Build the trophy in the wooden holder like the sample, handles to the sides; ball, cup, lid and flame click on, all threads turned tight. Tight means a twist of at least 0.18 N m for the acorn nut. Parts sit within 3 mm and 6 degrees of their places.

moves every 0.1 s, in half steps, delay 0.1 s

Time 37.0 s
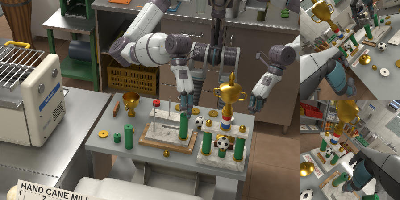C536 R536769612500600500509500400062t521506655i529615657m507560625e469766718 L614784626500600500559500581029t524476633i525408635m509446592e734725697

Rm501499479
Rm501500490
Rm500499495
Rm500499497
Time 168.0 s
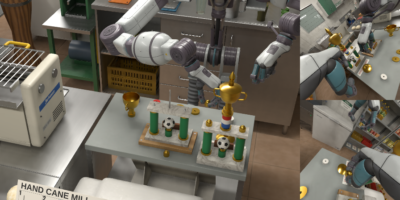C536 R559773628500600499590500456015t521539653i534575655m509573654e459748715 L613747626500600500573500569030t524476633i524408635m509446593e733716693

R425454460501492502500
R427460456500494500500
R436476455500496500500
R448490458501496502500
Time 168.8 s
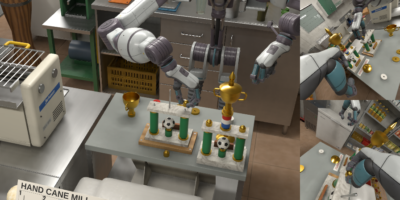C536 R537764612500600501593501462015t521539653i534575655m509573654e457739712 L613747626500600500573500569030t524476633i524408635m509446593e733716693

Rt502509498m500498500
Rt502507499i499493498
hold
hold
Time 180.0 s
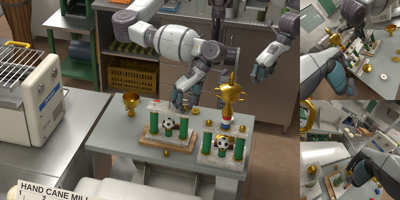C536 R537770612500600500406500466016t522541653i534577655m509577654e473719693 L613747626500600500573500569030t524476633i524408635m509446593e733716693

Ri500501500m500501500
R500500500t500499500i500501500m500501500
Rt500497500i499503500m500503500
Ri499503500m500504500
hold
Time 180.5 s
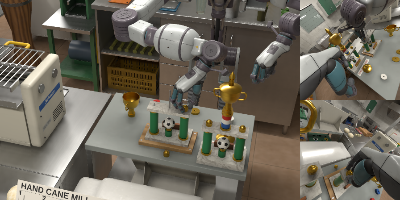C536 R537770612500600500406500466021t521539653i534580655m509580654e473719693 L613747626500600500573500569030t524476633i524408635m509446593e733716693

Rt500498500m500501500
Ri500500499m500499500e500490500
R500500500t500498500e497482500
R500496500500492500500e491468501
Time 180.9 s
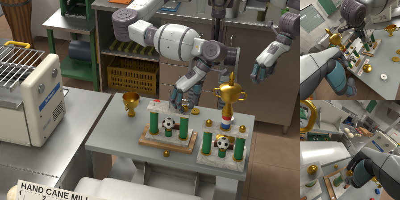C536 R537770613500600500406500466025t521536653i534582655m509582654e473718693 L613747626500600500573500569030t524476633i524408635m509446593e733715693

R500498500500472500500e474464511
R498498501500446500500
R497500502502414499500e427474552
R494500502500394497500
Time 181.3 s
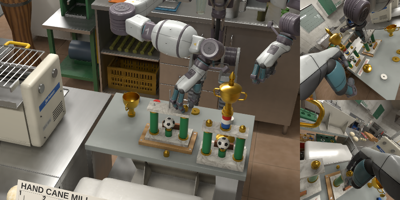C536 R538770612499600500415499447026t521535653i534582654m509582654e468711696 L614747626500600500573500569030t524476633i524408635m509446593e733715693

R494496502499390498500e409484576
R497500502500392497500
R497498500500402497500e436496562
R496498498499414496500
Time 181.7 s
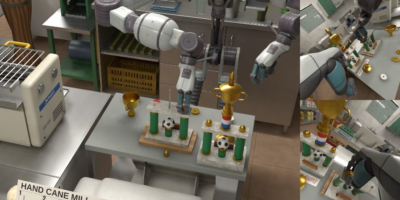C536 R537770613498600501478500402027t521535653i534582654m509582654e451708710 L613747626500600500573500569030t524476633i524408635m509446593e733716693

R499500498499420496500
R499500498500426497500e479498525
R496498498500432497500
R496498498500434497500
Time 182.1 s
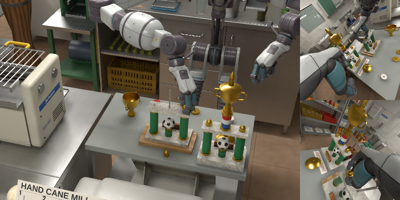C536 R537770613498600500537501407027t521535653i534582654m509582654e444707717 L613747626500600500573500569030t524476633i524408635m509446593e733716693

R498500497500434497500
R499500496502434499500
R500500497502432499500e524544478
R500498497502430499500e538576471
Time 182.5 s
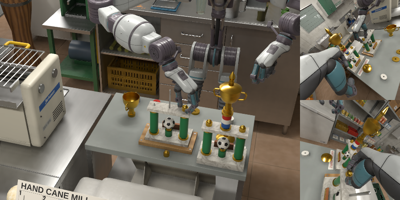C536 R536769612499600500577501436027t521535653i534582654m509582654e445710717 L613747626500600500573500569030t524476633i524408635m509446593e733716693

R500502497503420500500e560602457
R499504498503410500500e584600443
R500506497503430500500
R502500499503468500500i500499500e538520473
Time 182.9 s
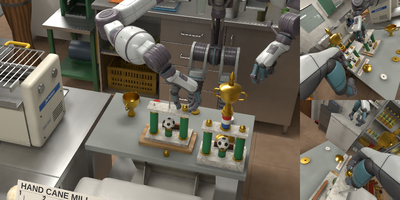C536 R536769612500600499599500489027t521535653i534582654m509581654e456729708 L613747626501600500573499569030t524476633i524408635m509446593e733716693

R501498502503492500500
hold
R498500501i500501500
Rt500503500i500497500m500497500
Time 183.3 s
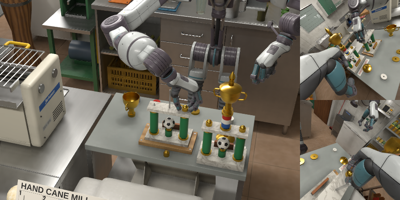C536 R536769612500600500600500504026t521535653i534581654m509581654e461731705 L613747626500600500573500569030t524476633i524408635m509446593e733715693

R499504498t500505500i500496500m500496500
Rm500496500
Rt501503499i500499499m500499499
R498500501500514500500t502514496i499494498m500495498
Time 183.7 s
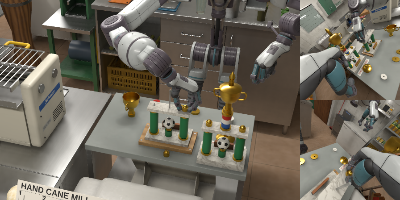C536 R536770612500600500600500503020t521538653i534579655m509578654e461731705 L613747626500600500573500569030t524476633i524408635m509446593e733715693

R501502502498534501500t503523492i498489497m500491496
R500500503498554501500t503523492i498489497m499490496
R501500504500572500500t503524491i498488496e450498547
R502500503499582498500t504527490i498486495m499489495
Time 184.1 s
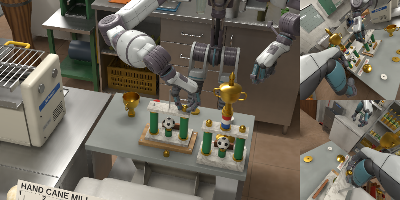C536 R536770612499600500598501480016t521541652i533578654m509576653e457732710 L613747626500600500573500569030t524476633i524408635m509446593e733715693

R502500503497582500500t504528489i498485495m500489495
R502500503497580500500t505527489i498486495e473508534
R504500502497578500500t505525490m500491496
R506500501497580500500t505523492i497487496m500492497
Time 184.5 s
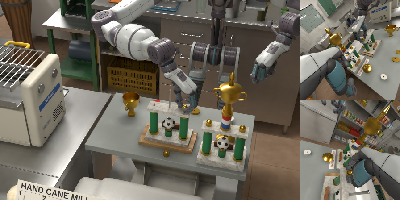C536 R536770612499600501570501428014t520542652i534578654m508575653e448732718 L613747626500600500573500569030t524476633i524408635m509446593e733715693

R506500501497582500500m500493497
R506500501498582501500t505522492i498488496
R507500500498588501500t505520493i498489496m500494497
R507500500498598501500t504519494m500495498e550512450
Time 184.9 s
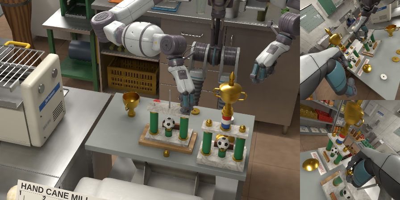C536 R536770613500600500517500401014t520542652i534578654m508574653e449734718 L613747626500600500573500569030t524476633i524408635m509446593e733715693

R508500497498606501500i498490497
R508500497500614503500i498489497e589516425
R508500497500600503500t505520493e589514432
R507500495501574504500e572510449
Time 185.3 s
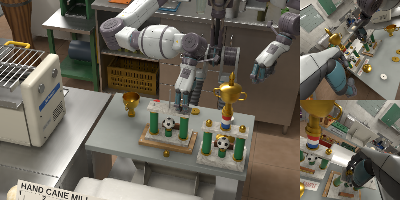C536 R537770613501600500443501418014t520542652i534578654m508575653e462738707 L613747626501600500573500569030t524476633i524408635m509446593e733716693

R505500497502556503500t506522493i498487496m500491497e546468455
R505500497501550502500e524408454
R505500497501548502500e517382458
R502500496501532502500t506520493e515420472
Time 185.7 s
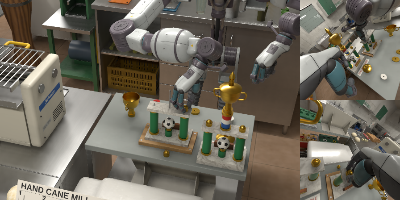C536 R537770613500600499412500453014t519542652i534578654m508575653e472730697 L613747626501600500573500569030t524476633i524408635m509446593e733715693

Rt506518494m500492497
Rt506517494i497488496m501493497
Rt506516495m501494497
Rt505513496i498491497m500495498
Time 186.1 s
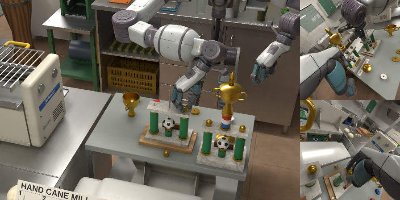C536 R537770613499600500406499466014t520542652i534578654m508575653e473721694 L613747626500600500573500569030t524476633i524408635m509446593e733716693

R503500498t501505498i500497499m500498499e500488497
Rt499500500i501500500m499500500e500480497
Ri500501500m500501500
Rt500499500m500501500
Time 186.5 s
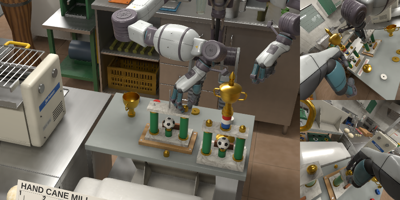C536 R537770613499600500406499466016t519541652i535579654m508576653e473718693 L613747626500600500573500569030t524476633i524408635m509446593e733715693

Ri500501500m500501500
Rt501498500i500502500m500503500
Ri500502500
R502500499
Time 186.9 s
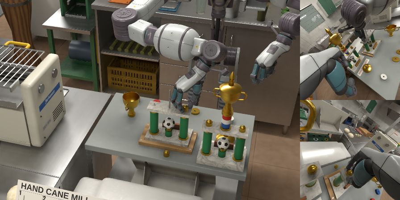C536 R537770613499600500406499466021t519539652i535581654m508579654e473718693 L613747626500600500573500569030t524476633i524408635m509446593e733715693

Ri500499500e499490498
R500498500500498500500e496478498
R500496500500482500500e482464505
R500498500500460500500
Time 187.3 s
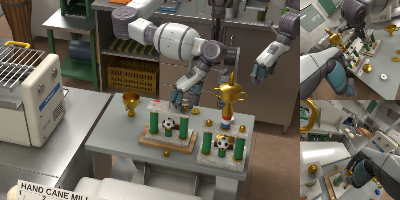C536 R538770612499600500407499463022t520538652i535581654m508580654e473716693 L613747626500600500573500569030t524476633i524408635m509446593e733716693

R498498501502426499500e437470542
R497500502502398499500
R494496502500390497500m500498500e408480575
R494500502500390497500
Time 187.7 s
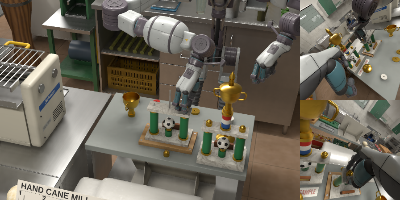C536 R537770613498600501443500417022t520538652i535580654m508580654e461709701 L613747626500600500573500569030t524476633i524408635m509446593e733715693

R496498501500398497500e431494569
R497500500500410497500
R499500498499418496500
R497502500499424496500e472500530
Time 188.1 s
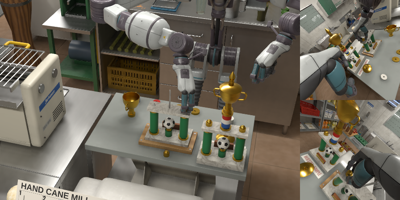C536 R537769613498600501512501401021t520538652i535580654m508579654e447707714 L613747626500600500573500569030t524476633i524408635m509446593e733715693

R496500498500430497500
R498498497500434497500
R498498497500434497500
R498500497502434499500
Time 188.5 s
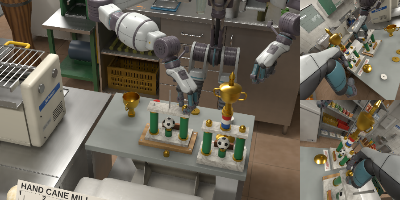C536 R536769613499600499560500420021t520538652i535580654m508579654e444707718 L613747626500600500573500569030t524476633i524408635m509446593e733716693

R500500497503434498500t500499500m500501500
R500500497503432498500t501498500i499500500m501502500e531562475
R500500497502424499500e551596464
R498504497503414500500e576610448
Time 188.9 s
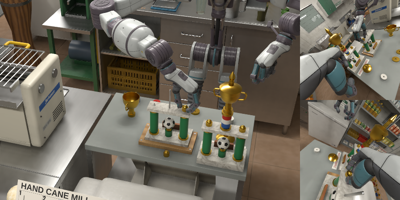C536 R536769612499600499591500459023t520537652i534580654m508580654e447715715 L613747626500600500573500569030t524476633i524408635m509446593e733715693

R499506498503418500500t501499500e581580445
R502504499503452500500
hold
hold
